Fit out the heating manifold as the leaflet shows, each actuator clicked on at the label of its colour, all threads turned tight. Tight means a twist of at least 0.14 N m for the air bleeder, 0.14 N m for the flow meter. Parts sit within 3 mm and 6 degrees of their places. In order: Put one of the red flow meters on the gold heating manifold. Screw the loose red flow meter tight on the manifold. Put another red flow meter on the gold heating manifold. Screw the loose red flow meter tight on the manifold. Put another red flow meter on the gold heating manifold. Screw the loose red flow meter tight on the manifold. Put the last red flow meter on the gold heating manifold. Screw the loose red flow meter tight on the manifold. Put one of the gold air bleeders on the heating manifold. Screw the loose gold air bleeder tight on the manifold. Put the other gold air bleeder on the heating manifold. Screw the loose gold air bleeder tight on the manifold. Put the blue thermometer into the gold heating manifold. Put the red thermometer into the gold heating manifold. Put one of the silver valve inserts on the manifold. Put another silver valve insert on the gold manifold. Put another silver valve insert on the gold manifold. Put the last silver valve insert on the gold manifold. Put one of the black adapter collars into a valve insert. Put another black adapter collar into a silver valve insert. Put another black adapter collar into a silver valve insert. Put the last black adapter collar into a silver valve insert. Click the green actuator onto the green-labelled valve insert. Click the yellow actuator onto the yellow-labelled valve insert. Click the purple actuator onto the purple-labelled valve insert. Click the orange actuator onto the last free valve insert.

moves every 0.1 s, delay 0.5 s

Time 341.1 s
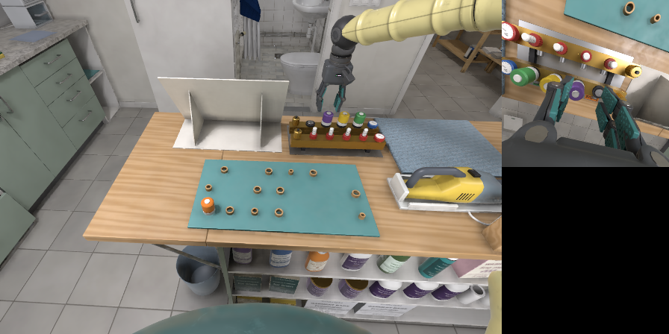C546 R568614437500600500400500505051e615512334

R453510460e479486501
R451510461e475487502
R451510462e472488504
R452509462e470488504
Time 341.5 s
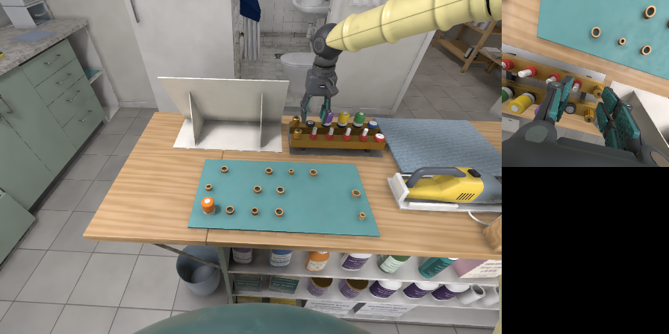C546 R550616417501600501400501505051e612503330

R452509462e467489504
R451510462e465490504
R451510462e462491504
R453509463e461491503
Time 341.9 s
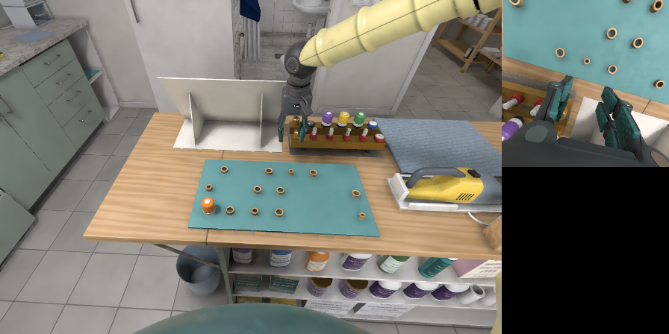C546 R529621400501600500400501505051e600497331

R455509464e461493502
R458508466e462494502
R462508470e465496501
R466507474e468497500
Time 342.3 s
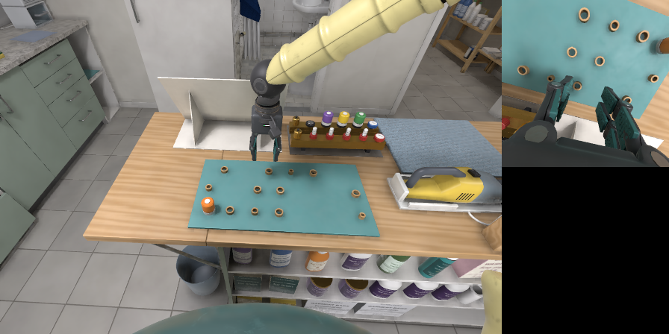C546 R508626383501600500400501505051e584492332

R470506477e471498500
R475506480e475498499
R479506483e479500499
R483505486e483500500
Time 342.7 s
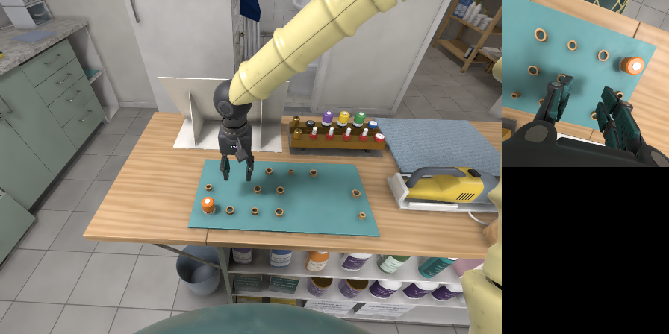C546 R489630367501600500400501505051e566489333

R488503490e488500500
R492503493e491501500
R495502496e496501500
hold
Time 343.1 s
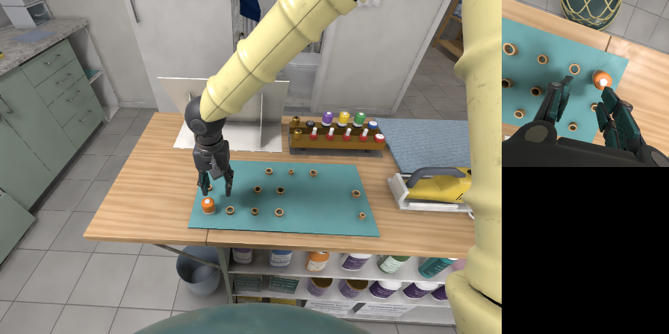C546 R476633358501600500400501505051e554488332

hold
hold
hold
R500506501
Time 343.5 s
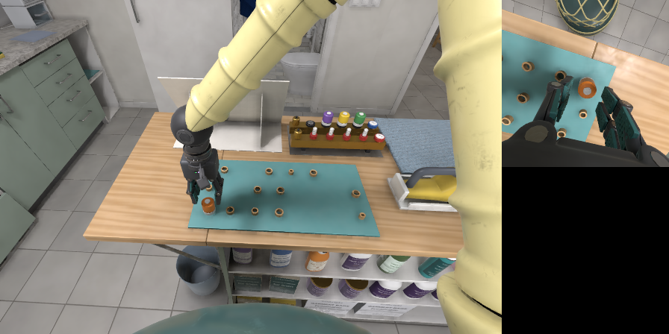C546 R471634354501600500400501505051e549488332

R499512501
R499515501
R500516500
R500515500
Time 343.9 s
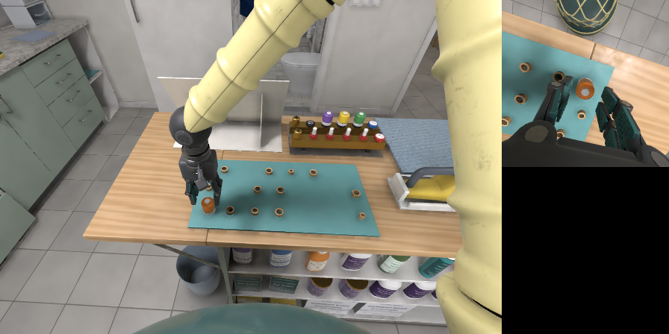C546 R471634354500600500400500505051e550488332

R500511500e494506505
R500508500e496505504
R500507499500501500460e496503502
R500504499500500500460
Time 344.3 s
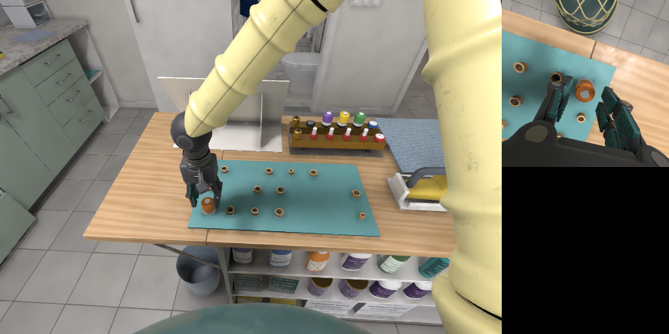C546 R471639354500600500400500505051e546490334

R500501500500500500460
R500500500500500500465
hold
hold
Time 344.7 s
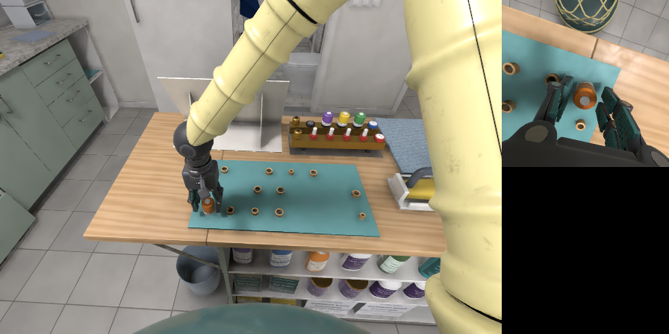C546 R471644354500600500400500505051e543493336

hold
hold
hold
hold
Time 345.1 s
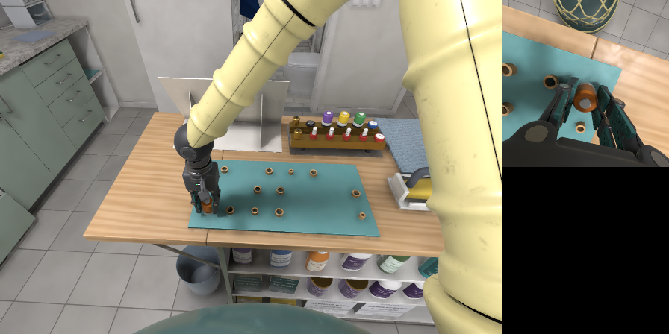C546 R471645354500600500400500506034e543493336

R501500500
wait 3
R500490500
R501479501
R507475505e522490494
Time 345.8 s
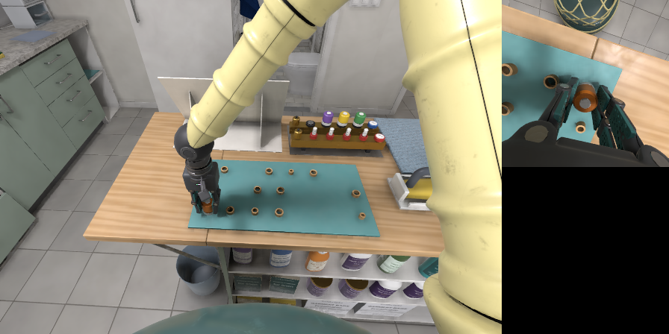C546 R471645354500600500400500505034e544493336

R516476511e530492496
R528479522e540496498
R538483531500500500500e546500500
R544486535e549504501
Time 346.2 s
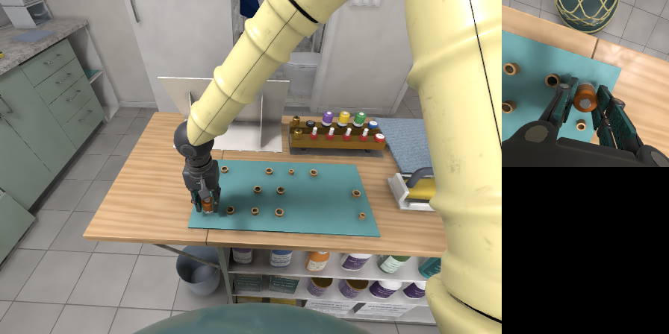C546 R472641354500600500400500506034e546491334

R547488537e547506499
R547490537e544508498
R547491538e542509498
R548492538e540509498
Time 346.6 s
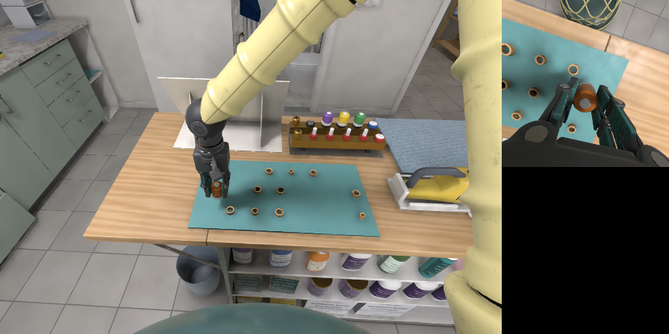C546 R483631363500600500400500505034e563489333

R548492538e537510497
R547491538e534511497
R547491538e532512496
R547491538e529512497
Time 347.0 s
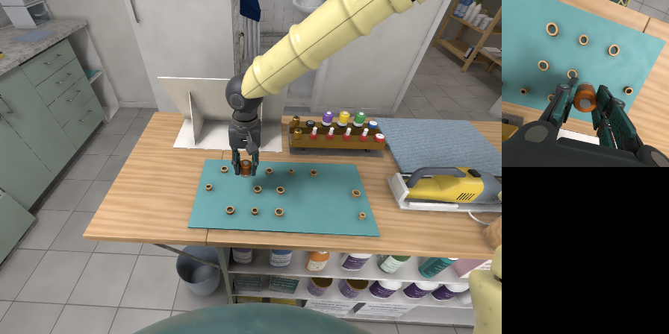C546 R504626380500600500400500505034e584492333

R547491538e527513498
R546491539e523513499
R544492539e519515501
R537492541e511515505
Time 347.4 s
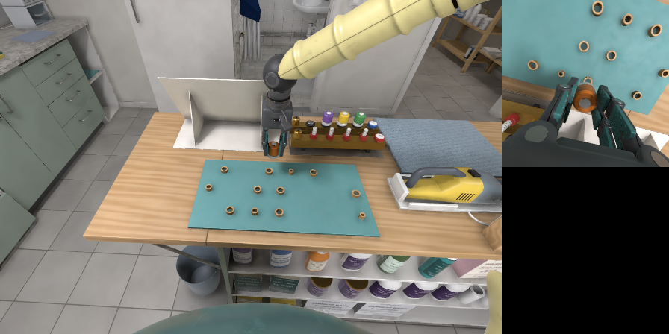C546 R525623396500600500400500505034e600498331

R530493542e503515509
R521495542e496515513
R514496540e492515515
R510497536e490515515
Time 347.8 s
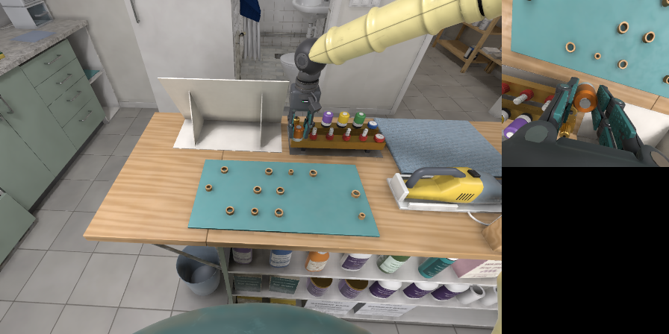C546 R546619413499600499400500505034e612504330

R507499531e490514514
R505501525e491512512
R504503520e492510510
R503505513e494509508
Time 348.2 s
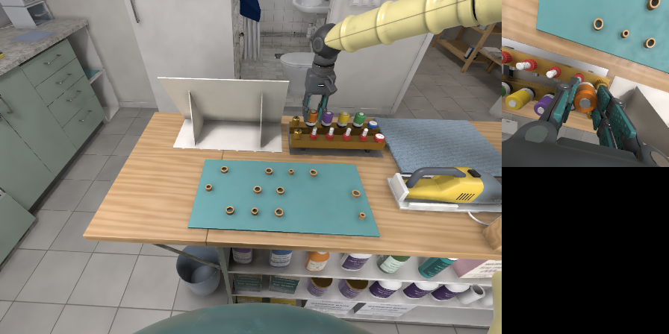C546 R557617431500600499400500505034e612512336

R501505508e497506505
R500503503
hold
hold
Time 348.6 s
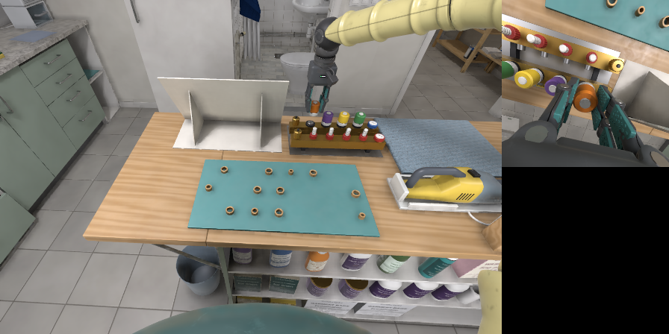C546 R560617443500600499400500505034e608517341

R499499500
R499501500
R499508500
R499515500
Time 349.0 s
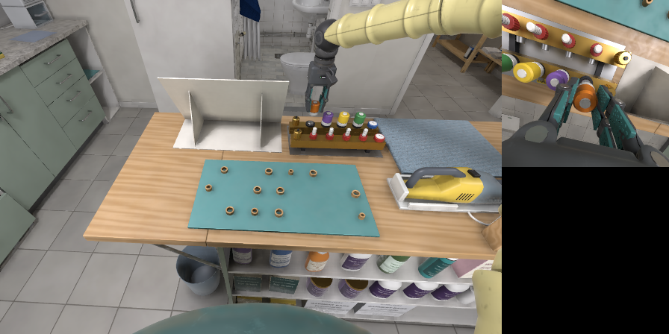C546 R560619445500600500400500505034e607519342

R499518500
R500517500
R500512499
R500507499
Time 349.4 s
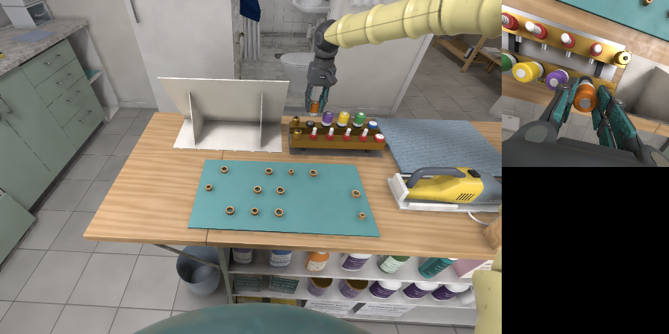C546 R560621445500600500400500505034e607520343

R499505499
R499505500
R500506500e501505502
R499506500e502506502
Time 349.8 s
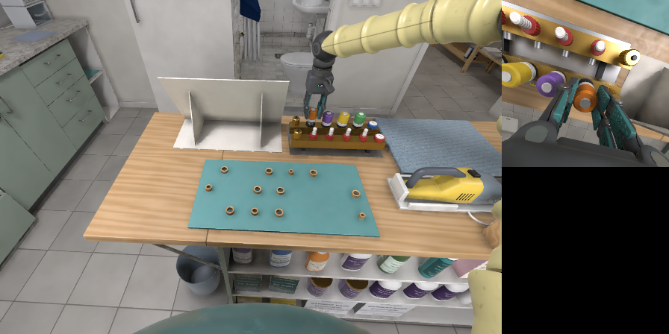C546 R560628445500600500400500505034e606523345

R500509500
R500511500
R500508500
R499503500
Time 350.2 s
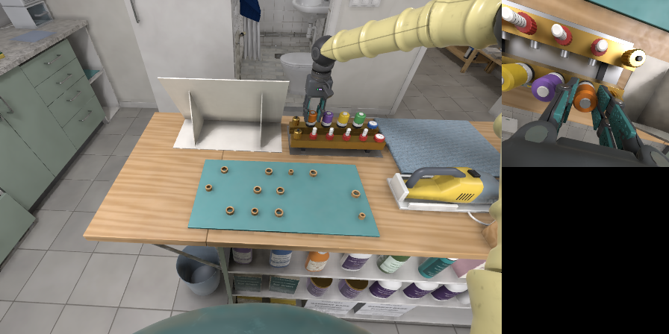C546 R560630446500600500400500505034e606524345

R499500500
R499497500
hold
hold
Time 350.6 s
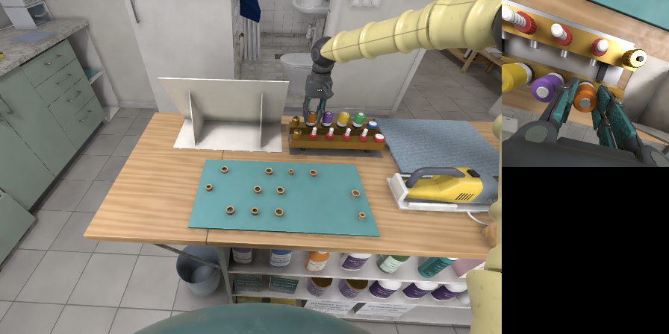C545 R560630446500600500400500505034e607524346

R499498500500500500510
R499500500
hold
hold
hold
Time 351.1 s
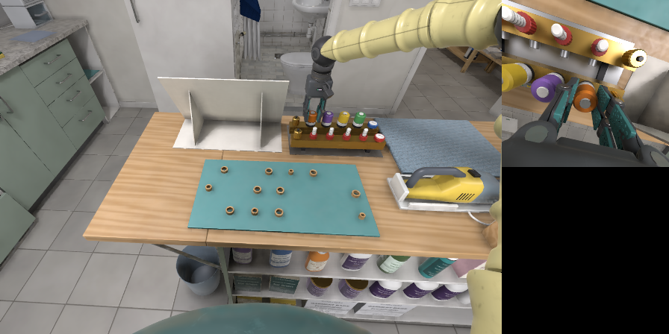C546 R560630445500600500400500505034e606524345

hold
hold
hold
R500489500
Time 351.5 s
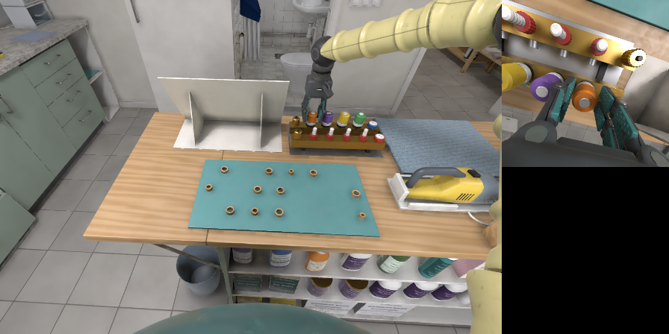C546 R560630446500600500400500505044e606524345

R500475500
R501460499e504485490
R504452497500499500540e507482487
R514451495500500500540e511480484
R523455492499500500540e515482481
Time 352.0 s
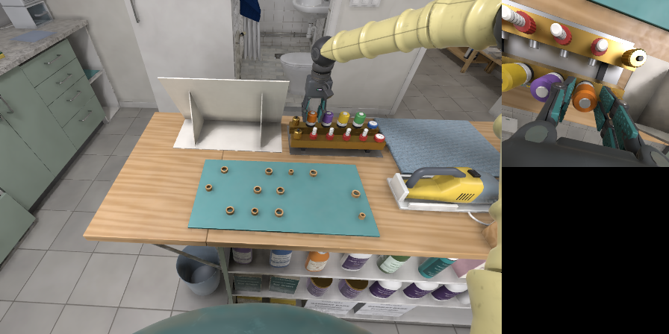C546 R560629445500600500400500505044e606523345

R531465490499500500540e520487480
R534474489e522490480
R533482489e522493482
R530487490e519496485
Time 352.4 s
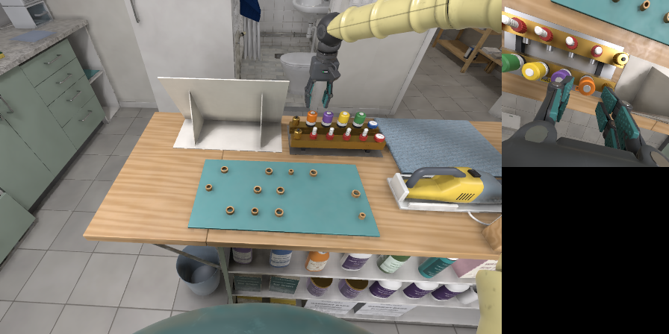C546 R563609444500600501400500505072e610515339

R526490492e516497487
R521492493e513498489
R515494495
R510497496
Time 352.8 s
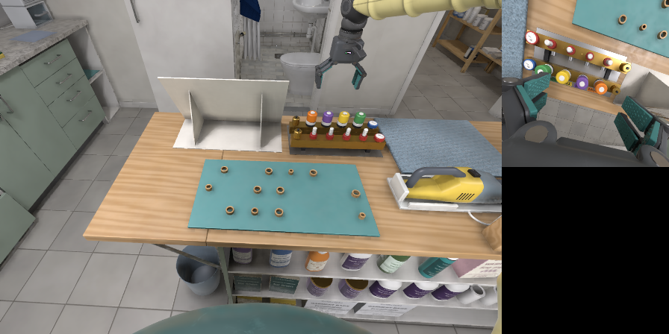C546 R577597440500600500400500505112e619510330

R505498498
hold
hold
hold
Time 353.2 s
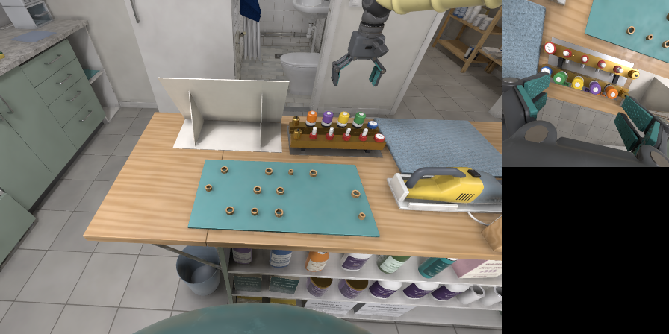C546 R587593437500600500400500505112e625509325

hold
hold
R499499500
hold
